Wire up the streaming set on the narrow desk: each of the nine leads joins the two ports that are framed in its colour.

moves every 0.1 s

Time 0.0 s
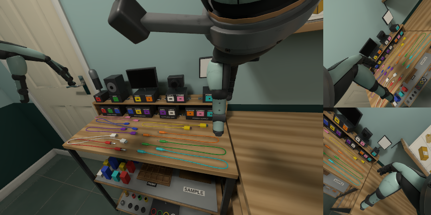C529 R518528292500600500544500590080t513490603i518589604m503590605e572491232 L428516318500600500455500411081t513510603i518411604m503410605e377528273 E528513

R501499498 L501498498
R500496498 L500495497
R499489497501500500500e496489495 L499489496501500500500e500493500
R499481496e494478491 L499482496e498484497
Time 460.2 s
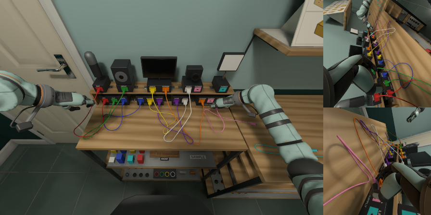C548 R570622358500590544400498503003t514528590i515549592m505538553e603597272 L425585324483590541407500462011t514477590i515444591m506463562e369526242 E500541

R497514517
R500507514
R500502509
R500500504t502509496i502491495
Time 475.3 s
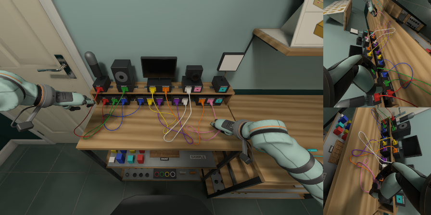C548 R559611317529590533425500567003t515528590i516549592m506537553e616598248 L425585325483590541407500462011t514477590i515444591m506463562e369526243 E500541

R472479539500473502500e489488548
R480483546500474502500e486489544
R486488550501474501500e482491542
R491496550501475501500e479493537
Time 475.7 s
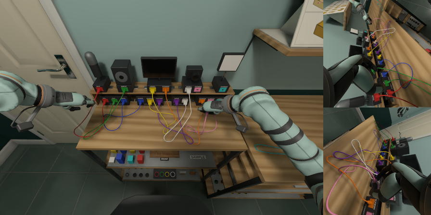C548 R547604338512590542404499528003t515528590i516549592m506537553e610593267 L425585325483590541407500462011t514477590i515444591m506463562e369526243 E500541

R495502547501478501500e477495533
R498504542501482501500e477496530
R499505537501487501500
R500502531501493500500
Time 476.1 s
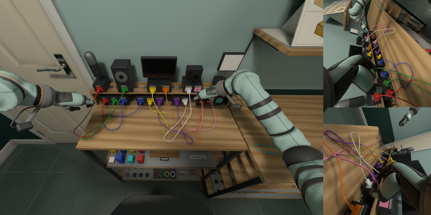C548 R545606357499590543400498501003t515528590i516549592m506537553e601591280 L425585324483590540407500462011t514477590i515444591m506463562e369526242 E500541

R500499525
R500499517
R500499510
R501498505t501509496i501492495
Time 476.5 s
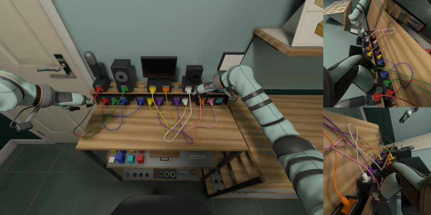C548 R545606365498590544400498499003t515528590i516549592m506537553e596588285 L425585324483590541407500462011t514477590i515444591m506463562e369526242 E500541

Rt501505498i501494497
Ri501495498
hold
Rt500505498
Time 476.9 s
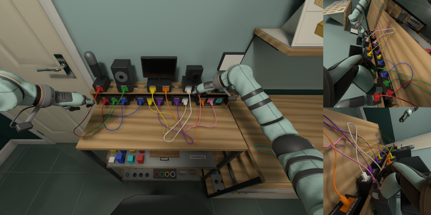C548 R545606366498590544400498499003t515528590i516549592m506537553e596588286 L425585324483590541407500462011t514477590i515444591m506463562e369526242 E500541

hold
hold
hold
R501498500499500502500i501495497
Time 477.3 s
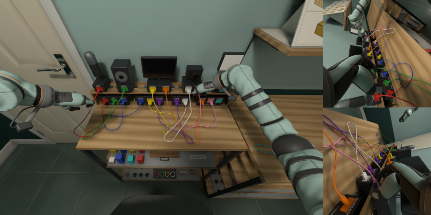C548 R545606366498590544400498499003t515528590i516549592m506537553e596588286 L425585324483590541407500462011t514477590i515444591m506463562e369526242 E500541

R501497502497500504500i501494497
R500497504t501506498
R500498504499500502500
R500498503
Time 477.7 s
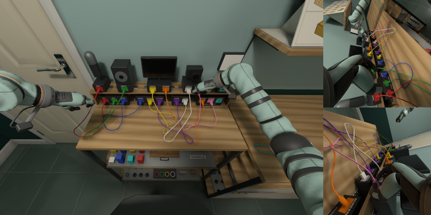C548 R545606367495591541400494499003t515528590i516549592m506537553e595587287 L425585324483590541407500462011t514477590i515444591m506463562e369526242 E500541

R501498503
R501498503
R500498502
R500499501i500494496
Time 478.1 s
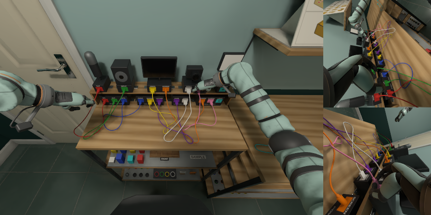C548 R545605369494591541400494499003t516528591i516549592m506537553e594587288 L425585324483590541407500462011t514477590i515444591m506463562e369526243 E500541

Rt500507497i500492496
Rt500509496i501491495
Rt500510495
Rt500511495i502489494
Rt501512494i503488493
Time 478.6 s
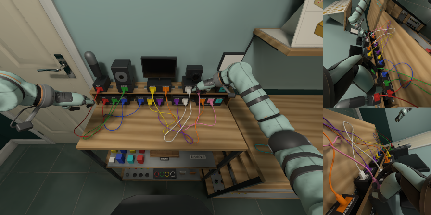C548 R545606369494591541400494499003t516528591i515549592m506537553e593587289 L425585325483590541407500462011t514477590i515444591m506463562e369526243 E500541

hold
hold
Rt501519489i504483488
Rt503525482i506477481
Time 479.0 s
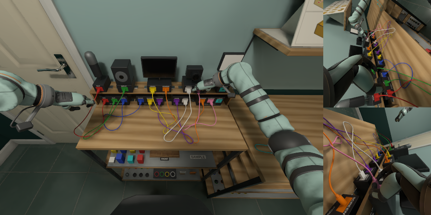C548 R545606369494591541400494499003t516528591i515549592m506537553e593587289 L425585325483590541407500462011t514477590i515444591m506463562e369526243 E500541

R501499501t503526482
Rt503526481i506476480
R502499502500499500500
R502499504500497500500
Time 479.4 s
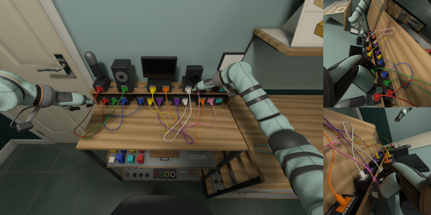C548 R545606370494591541400494499002t517529591i515549592m506537553e593587289 L425585325483590541407500462011t514477590i515444591m506463562e369526243 E500541

R502499505500496500500
R501499505500497500500
R501499505500497500500
R501500506500496500500
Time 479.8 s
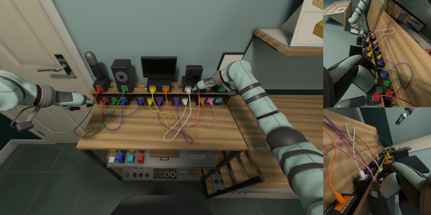C548 R545605371492591541400494494002t518529591i515549592m506537553e592585291 L425585325483590541407500462011t514477590i515444591m506463562e369526244 E500541

R501500507499496500500
R501499506500496500500
R501499505
R501498505
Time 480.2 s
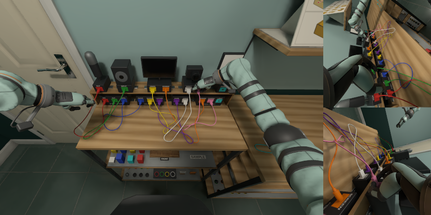C548 R545606372490591540401494488002t519529591i515549592m506537553e590584293 L425585325483590541407500462011t514477590i515444591m506463562e369526243 E500541

hold
hold
hold
hold
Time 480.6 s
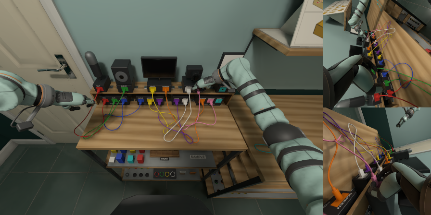C548 R545605373490591540401494488002t519529591i515549592m506537553e589583294 L425585325483590541407500462011t514477590i515444591m506463562e369526244 E500541

Rt499525480
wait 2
R501500503502500497500
R500500503504499494500
R500500503502499495500
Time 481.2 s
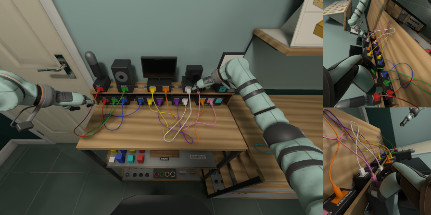C548 R545605374493590543401499487002t519529591i515549592m506537553e589583293 L425585325483590541407500462011t514477590i515444591m506463562e369526244 E500541

hold
R501500502
Rt498525480
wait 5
R501500500
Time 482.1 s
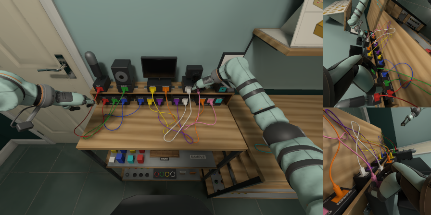C548 R545605374495590543401501487002t519529591i515549592m506537553e589583294 L425585325483590541407500462011t514477590i515444591m506463562e369526243 E500541

R501500499
R501500498
R501500497t499520486i504480485
Rt499508496i502492496
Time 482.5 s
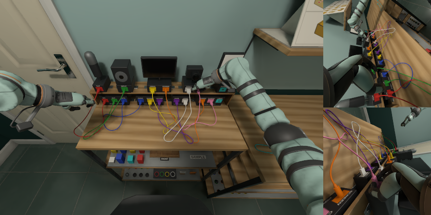C548 R545606373495590543401501487002t518529591i515549592m506537553e590583292 L425585325483590540407500462011t514477590i515444591m506463562e369526243 E500541

Rt502499500i500500499
Rt501498500i499501500
Rt501498500i499502500
Rt500497500i499502500
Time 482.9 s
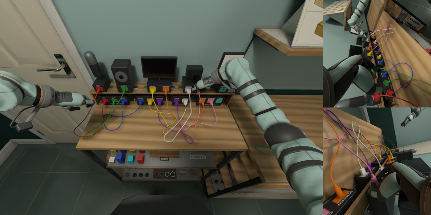C548 R545606373495590543401501487004t519527591i515551592m506537553e590583292 L425585324483590541407500462011t514477590i515444591m506463562e369526242 E500541

Rt499494500i499506500m500500501
Rt497495500i499507500m500499505
Ri500504500m500498506
Rt497500500m500499506
